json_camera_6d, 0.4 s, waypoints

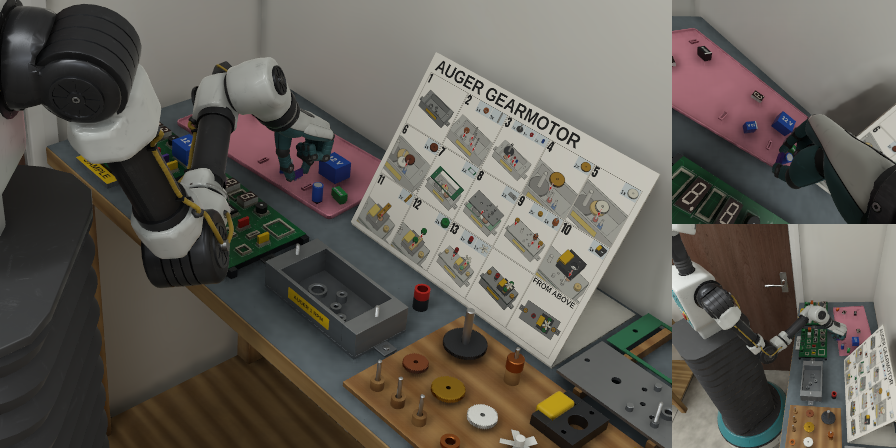R -62 -88 1804, -6 81 58, 71 -37 60, 6, tips 15 32 125, 15 63 125, 7 43 70, -9 40 62, -21 39 56. Base. Camera 1039, 6 -81 -58
{"arm": {"position": [-0.062, -0.088, 1.804], "rotation": [-0.703, -0.449, 0.551, 0.708, -0.374, 0.599], "gripper": 0.006, "thumb": [0.015, 0.032, 0.125], "index": [0.015, 0.063, 0.125], "middle": [0.007, 0.043, 0.070], "ring": [-0.009, 0.040, 0.062], "little": [-0.021, 0.039, 0.056]}, "base": [0.000, 0.000, 0.000]}

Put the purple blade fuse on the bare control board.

{"arm": {"position": [-0.112, -0.039, 1.717], "rotation": [-0.657, -0.482, 0.580, 0.751, -0.346, 0.562], "gripper": 0.000, "thumb": [0.015, 0.035, 0.124], "index": [0.015, 0.060, 0.125], "middle": [0.007, 0.043, 0.070], "ring": [-0.010, 0.040, 0.063], "little": [-0.021, 0.039, 0.057]}, "base": [0.000, 0.000, 0.000]}
